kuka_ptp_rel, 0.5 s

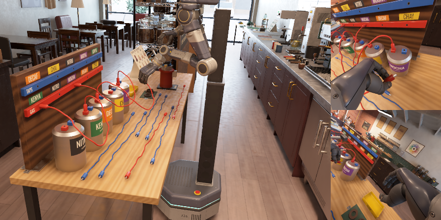R joints -4 -21 67 128 86 -96 -56, 291 -271 397, 37 30 -88, 78 41 47, 26, tips 15 26 124, 21 67 125, 4 67 125, -12 68 121, -28 70 109. L joints -18 -24 -14 117 -37 -68 91, 345 118 227, 25 -31 -92, -68 -73 6, 11, tips 16 -33 125, 18 -59 126, 4 -59 126, -13 -53 122, -28 -53 109. Torso joints 825. Base. Camera -53 1833 734, 13 -92 -37, -99 -16 4

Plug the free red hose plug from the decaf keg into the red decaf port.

R: PTP_REL {A1 -0.17, A2 0.17, A3 0.20, A4 0.05, A5 -0.07, A6 -0.13, A7 0.17}
R: GRIP(25.7)
L: PTP_REL {A1 9.51, A2 6.94, A3 7.95, A4 13.02, A5 12.99, A6 -15.03, A7 -3.94}
L: GRIP(0.2)
L: SET_thumb({thumb_x -0.4, thumb_y 7.2, thumb_z 4.7})
L: SET_index({index_x -0.1, index_y -3.1, index_z 2.5})
L: SET_middle({middle_x -0.5, middle_y -1.0, middle_z 1.0})
